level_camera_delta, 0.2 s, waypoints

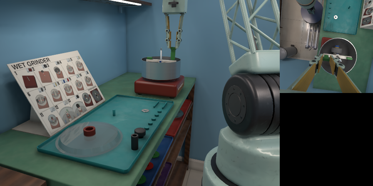R 187 120 1256, 0 100 -1, -93 0 36, 31. Base. Camera 408, 0 31 95, 100 0 0

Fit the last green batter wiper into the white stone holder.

R501501501500500500497
